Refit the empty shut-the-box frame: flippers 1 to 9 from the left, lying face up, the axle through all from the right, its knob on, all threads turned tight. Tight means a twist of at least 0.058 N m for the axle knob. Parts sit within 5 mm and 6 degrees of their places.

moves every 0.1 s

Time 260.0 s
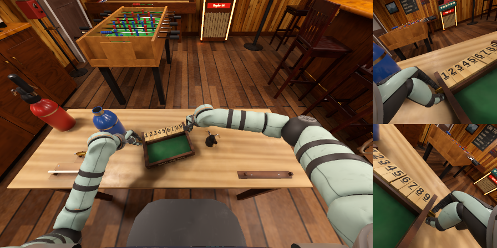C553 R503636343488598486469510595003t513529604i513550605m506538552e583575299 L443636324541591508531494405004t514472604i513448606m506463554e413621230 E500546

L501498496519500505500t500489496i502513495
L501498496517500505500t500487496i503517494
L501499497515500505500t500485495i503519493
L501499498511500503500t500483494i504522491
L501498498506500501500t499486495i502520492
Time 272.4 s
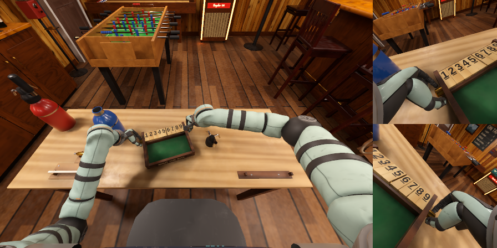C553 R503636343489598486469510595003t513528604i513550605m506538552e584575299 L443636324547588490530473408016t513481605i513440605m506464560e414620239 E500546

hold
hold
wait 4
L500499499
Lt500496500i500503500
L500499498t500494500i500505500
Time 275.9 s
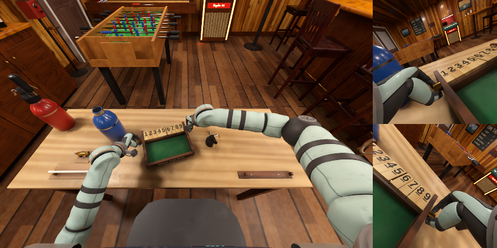C553 R503636343488598486469510595003t513528604i513550605m506538552e584575299 L443636323535590527530516406000t513464602i514457602m506462553e417622220 E500546

hold
hold
Lt501495498i500505498
hold
Lt502495499i501505498
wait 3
Lt501496499i500504499
Lt500498500i500501500
Lt500500499i500499500
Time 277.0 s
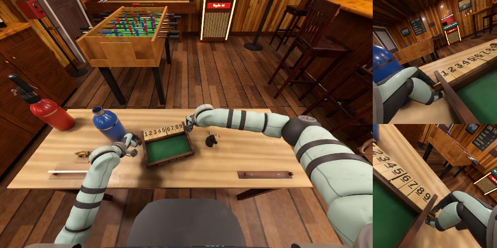C553 R503636343488598486469510595003t513528604i513550605m506538552e584575299 L443636323535590527530516406000t512467604i514454604m506462552e417622220 E500546

Lt500501500
Lt501501499i500499499
Lt501501500i500498500
Lt501506500i500494500m500500501
Lt501510500i499489501m500503503
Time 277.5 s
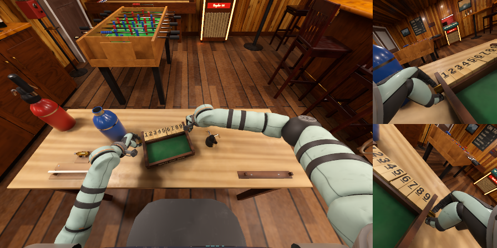C553 R503636343488598486469510595003t513528604i513550605m506538552e584575299 L443636323535590527530516406004t512471604i514449604m506462552e417622220 E500546

Lt501512500i499488501m500501505
Rt501522491 L500497499t501510500m499501507
Lt501503500i500498500m499499506
Lt500499500i500502500m499500505
Lm500500503
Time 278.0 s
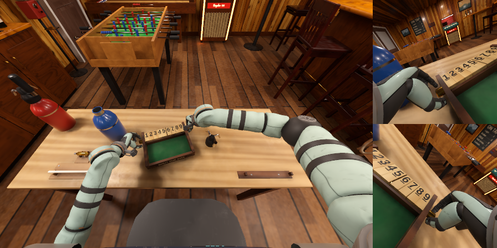C553 R503636343489598486469510595003t513528604i513550605m506538552e583575299 L443636323535590527530516406017t513481604i513440605m505463561e417622220 E500546

hold
L501498499499500500500
L500498499496500499500
L500498500493500498500
L500498501489500496500
L500499501485499495500
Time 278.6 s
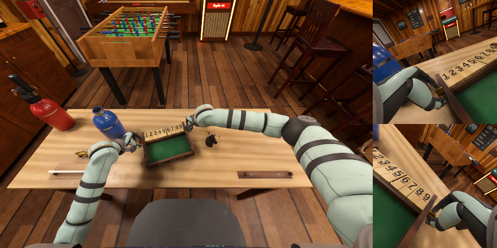C553 R503636343489598486469510595003t513528604i513550605m506538552e583575300 L443636323538591517531505405016t513480604i513441605m505463562e416622225 E500546

L500498501484499495500
L500498501484500495500
L500498501486501496500
L499498501488500497500
L499498500491500497500
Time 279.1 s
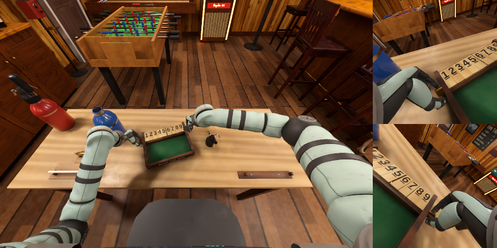C553 R503636343489598486469510595003t513528604i513550605m506538552e584575299 L443636324546588492531476408016t513480604i513441605m505463562e415621238 E500546

L500498500494500498500
hold
hold
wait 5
L501499499
hold
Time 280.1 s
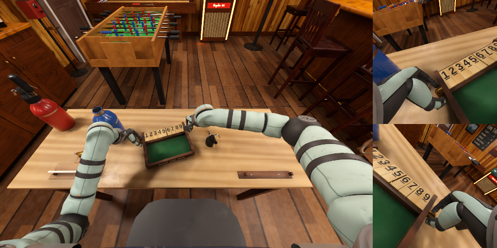C553 R503636343489598486469510595003t513528604i513550605m506538552e583575299 L443636324548587487530470409016t513480604i513441605m505463562e414620241 E500546

L500499498
hold
hold
hold
L501499498t500499500i500503500e504501500
Lt500497500i500505500
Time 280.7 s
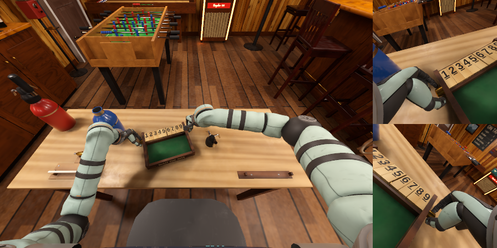C553 R503636343489598486469510595003t513528604i513550605m506538552e584575299 L443636323548587487530470409016t513480604i513441605m505463562e415620240 E500546

L501498498
Lt500497500i500505500
Lt500497500i500505500
Lt500497501i500500499
Rt502522491i504477489 Lt500497501i500499500
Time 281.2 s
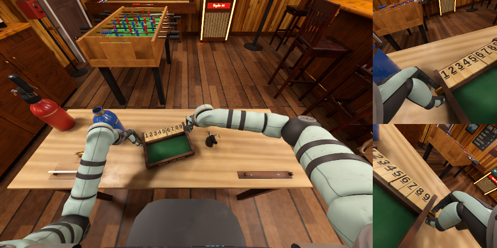C553 R503636343489598486469510595003t513528604i513550605m506538552e583575299 L443636323548587487530470409009t513476604i513446606m505463562e415621240 E500546

Lt500496500
Lt500495500
Lt500494500
Lt500495498i500506498
Lt501486495i502515495m500500498
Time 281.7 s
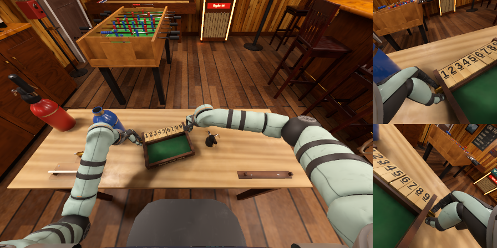C553 R503636343489598486469510595003t513528604i515550605m506538552e583575299 L443636323548587487530470409005t513472605i513445605m505463562e415621240 E500546

Lt503479490i504523491m500500497
Lt503477490i504523491
Lm500500497
Lt501479491m500500497
Lt501480491i501523490
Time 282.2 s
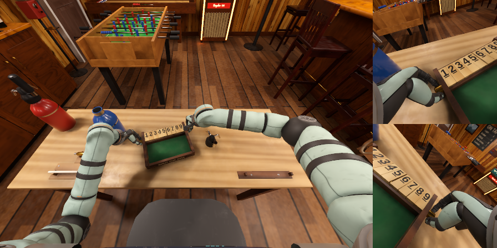C553 R503636343489598486469510595003t513528604i515550605m506538552e584575299 L443636323548587487531470410003t514470604i516447605m505463558e415621240 E500546

L501497499502501500500m500500497
L501497499503501501500
L500498498505500502500
L500498498507500502500m500500498
L500497497509500503500
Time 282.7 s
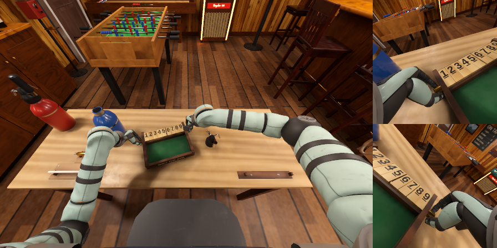C553 R503636343488598486469510595003t514528604i515550605m506538552e583575299 L443636323545589495531479407002t513470603i513447605m505463555e416621237 E500546

L501497497510500503500
L501498497510500503500m500499498
L501498497511500503500
L500498498510499503500
L500497498507500503500t501485494i504520492
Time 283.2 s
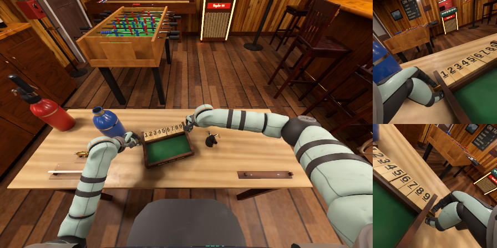C553 R503636343488598486469510595003t514528604i515550605m506538552e583575299 L443636323540591512532498405002t514469603i513447605m505462552e417622228 E500546

L501497498505500502500t499492497i502514495
Lt499495499i502511497
Rt502522491 Lt498493498i501513496
L500498499t499491497
Lt500488496i503514495
hold
Lt500491497i502511496
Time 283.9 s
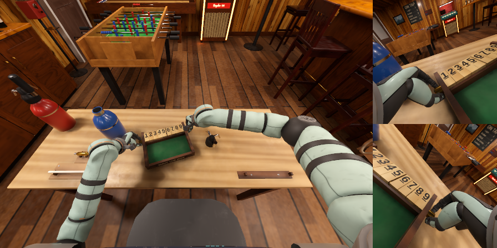C553 R503636343489598486469510595003t514528604i515550605m506538552e583575299 L443636323539591514532501405004t514471604i513447605m505462552e418623226 E500546

Lt499489497i501512496
Lt500487496i502514495
Lt500486495i503516494
L500497499
Lt500485495i502517494
Lt500483494i502519493
Lt500481492i502521491
Lt501479491i504522490
L500497498
L500497498505500501500
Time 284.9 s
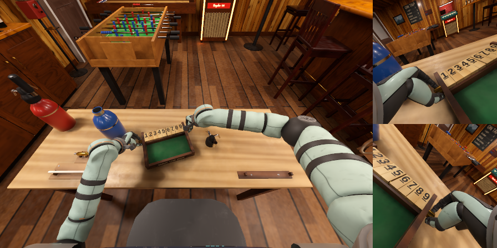C553 R503636343489598486469510595003t514528604i515550605m506538552e583575299 L443636323539591514531501405003t513470604i513447605m505462552e418623226 E500546

L501497497512500504500
L501498496517500506500
L501498495519500506500t501479491i505523490
L501498496515500505500
L500498498508500502500
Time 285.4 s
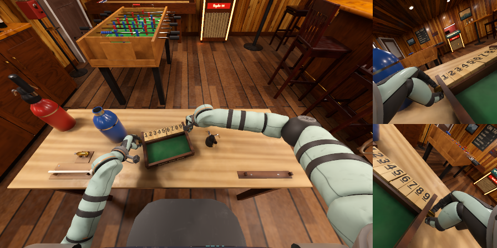C553 R503636343488598486469510595003t514528604i515550605m506538552e583575300 L443636323530587539530531410002t514469603i512446605m505462552e420622214 E500546

Lt500481492i505525489
L500498499
L500498499
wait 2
L500498499500500500500t500486495i504519493
L500498499498500500500t500495498i501507498
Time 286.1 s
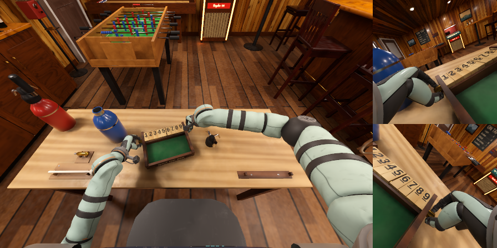C553 R503636343489598486469510595003t514528604i515550605m506538552e583575300 L443636323531587539530530409003t514469603i514446606m505462552e420622214 E500546

Rt503523490i503478489 L500497500495500499500t500501500i500499500
L500497500491500497500t499502500i499499500
L500497501485500495500i499498500
L500497502481501494500t500502500i500498500
L499498502479501494500t500507500i500495499m500500502
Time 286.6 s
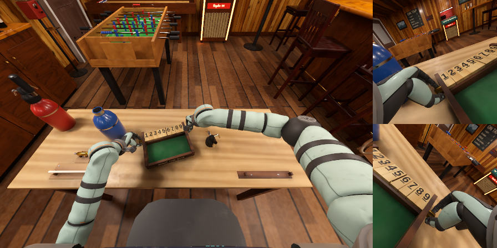C553 R503636343489598486469510594003t514528604i513550605m506538552e583575300 L443636323539591515531503405007t514472604i513443606m505462552e418623224 E500546

L499499502479501494500t499508500i500497499m500501505
L500499502481501494500t499507501i500499500m500500506
L499498501484500495500m500500505
L499497500488500497500i500501500m500500505
L500498500493500498500m500500502
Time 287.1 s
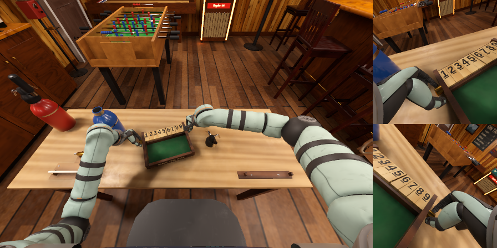C553 R503636343489598486469510594003t514528604i513550605m506538552e584575299 L443636323547587488529472409016t513480605i513441605m505463560e416621239 E500546

L501498499497500499500m500500502
Lm500500502
Lm500501502
L500499499m500500501
Lm500500501
Rt502522491i504478490
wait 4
L500499499
hold
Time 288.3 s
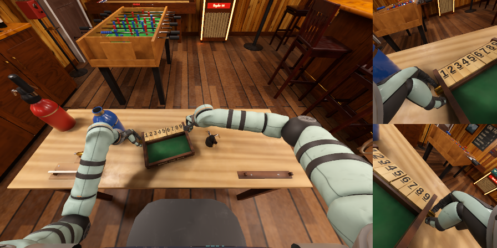C553 R503636343489598486469510595003t514528604i514550605m506538552e583575299 L443636323548587487529470409016t513480605i513441605m505463562e415621240 E500546

L501499499
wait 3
L500498500
L500498501t500497500i500502500
Lt500494500i500504500
Li500504500
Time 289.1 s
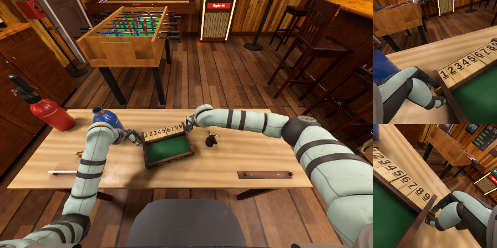C553 R503636343489598486469510595003t514528604i514550605m506538552e583575299 L443636324548587487529470409014t513479605i513441605m505463562e415621240 E500546

Lt500495500i500504500
Lt500495500i500504500
Lt499495500i500505500
Lt500499500i500501500
Lt500491497i501509497m500500499
Lt502482493i503517493m500500497
Lt503476489i504523490
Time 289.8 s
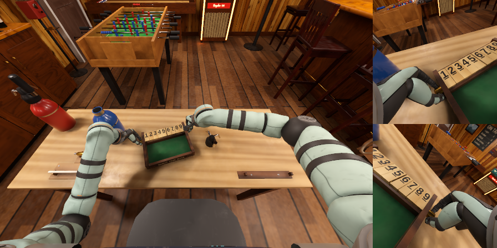C553 R503636343489598486469510595003t514528604i514550605m506538552e583575299 L443636324548587487529471409005t513472605i513446605m505463562e415621240 E500546

L500498499m500500497
Li503522491m500500497
Li502523490
L501498499503500501500m500500497
L501498498507500502500
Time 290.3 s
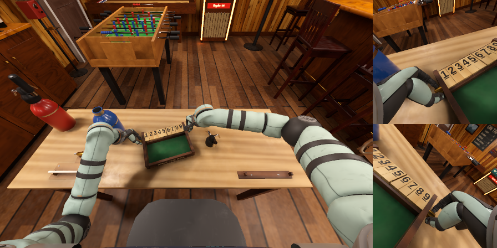C553 R503636343488598486469510595003t514528604i514550605m506538552e583575299 L443636324547587489529472408004t513471604i513447605m506463557e416621240 E500546

L501499497513500504500
L501499496519500506500i504522491m500500498
L501498495524500507500
L501498495526500508500
L501498495527499509500t502479492i503523490m500499498
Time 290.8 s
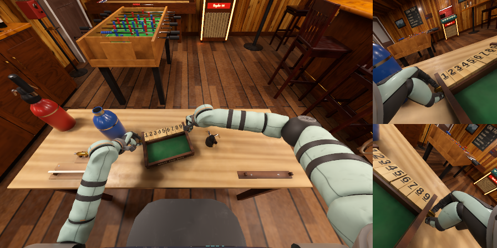C553 R503636343489598486469510595003t514528604i514550605m506538552e583575299 L443636324537590522530511405002t514469603i514446605m506463554e419623223 E500546

L501499495528499508500
L502499496524500507500
L502500496519500506500
L501502498513500504500
L501501499507500502500
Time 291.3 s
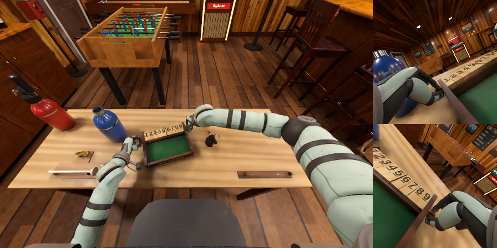C553 R503636344488598486469510595003t514529604i514550605m506538552e583575300 L443636323525579556526550418000t515468603i515448605m506462553e425622207 E500546

hold
L500501500
hold
Lt500483492i502523489
hold
hold
L500499499500500500500
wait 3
L500498499500500500500
hold
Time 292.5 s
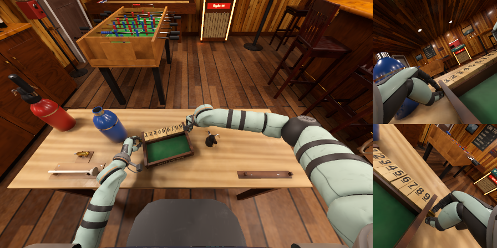C553 R503636344488598486469510595003t514529604i514550605m506538552e583575300 L443635323524578558526553419000t515468603i515448605m506462553e426622206 E500546

hold
hold
L500500500499500499500t501487495i501516494
L500502501497500498500t500496499i500504499
L499503501491500497500t500501500i500497501
L499502502485500495500t501502500i501497501
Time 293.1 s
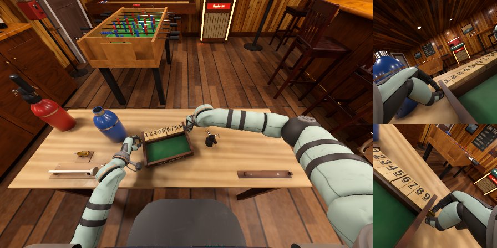C553 R503636344488598486469509595003t514529604i514550605m506538552e583575300 L443635324526580554527547416000t514468603i515448605m506462553e424622209 E500546

L499502504478500493500t501502500i501497500
L499500504473500492500t500503500i500499500
L499499503471501492500t499508500i499496499m500501502
L499498503471501491500t498511501i498495500m500501505
L499497502473501492500i498495500m500502506
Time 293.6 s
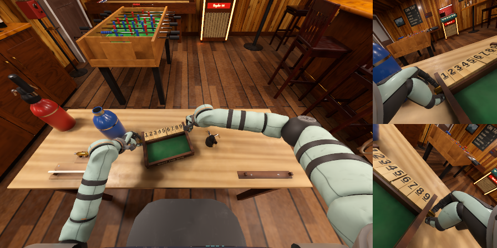C553 R503636343489598486469510595003t514529604i514550605m506538552e583575299 L443636324541591511530498405011t514476604i514442605m506463555e419623228 E500546

L499498501477501494500t499505501i499498501m500501506
L499498501484500496500t499501500i499501500m500500505
L500498500490500498500
L500498499495500499500
hold
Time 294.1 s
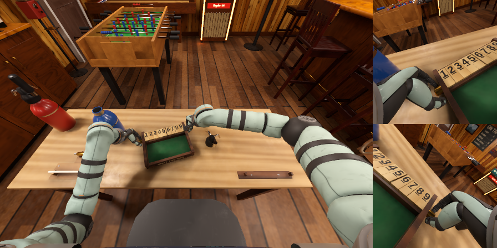C553 R503636343489598486469510595003t514529604i514550605m506538552e583575299 L442636324548587487529470409016t513480604i513440605m506463562e417621241 E500546

hold
hold
hold
Rt500511496i501488495 L500495499t500502500i500499500
Rt500501500i500499500 L498491499
R501494499t500499500i500501500 L496485500
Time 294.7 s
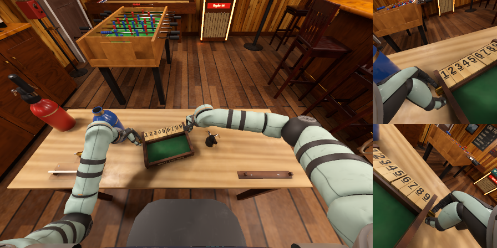C553 R503636343488598486469510595003t514528604i513551605m506538552e583575299 L442635324548587487529470409017t513481604i513440605m506463562e416621241 E500546

R501489500t501499500i501501500 L495480501
R501482500t500498500i500501500 L496482500
R502479500t500495500i500505500m500500502 L498486500
R502484500t499491500i499508500m500499505 L498477500
R501489500i499507500m500500506 L496465501
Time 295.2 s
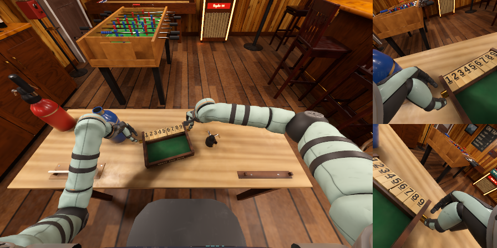C553 R503629344488598486469509595009t514525604i514554605m506537553e585571301 L440626325548587487529470409018t513482604i513440605m506463562e412618246 E500546

R500484500t499495500i499505500m500500505 L491460502
R501476499m500500505 L487462503
R502467500 L488473502e484485514
R503462502m500500503 L492485501
R503465502 L497493500
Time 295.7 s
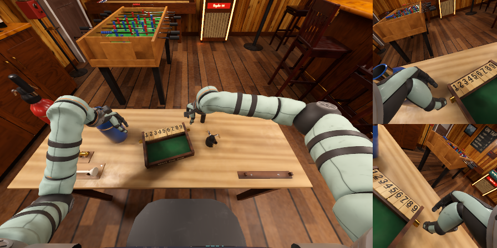C553 R504616344488598486469509595018t513518604i513560605m506537561e587563302 L435609326548587487529470409018t513482604i513440605m506463562e402610254 E500546

R504472502
R503482501
R502490501
hold
hold
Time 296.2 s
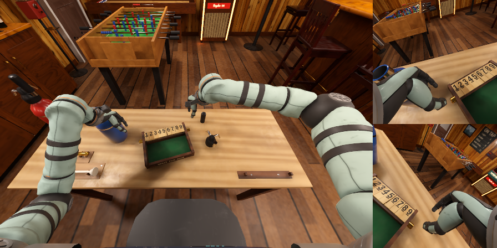C553 R505606346488598486469510595018t513518604i513561605m506537562e588558303 L434609326548587487529470409018t513482604i513440605m506463562e402609255 E500546

R500498499 L500498499
hold
hold
hold
hold
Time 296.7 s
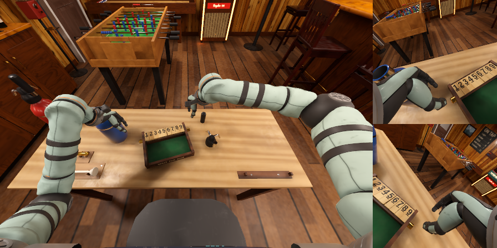C553 R505606346489598486469510595018t513518604i513561605m506537562e588558303 L434608326548587487529470409018t513482604i513440605m506463562e402609255 E500546

hold
hold
hold
hold
hold
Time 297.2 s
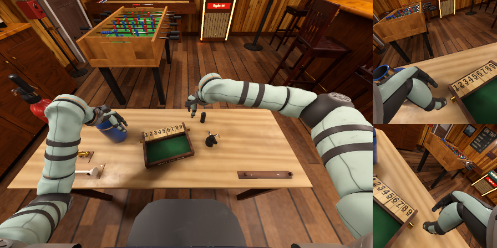C553 R505606346489598486469510595018t513518604i513561605m506537562e587558303 L434608326548587487529470409018t513482604i513440605m506463562e402609255 E500546

done
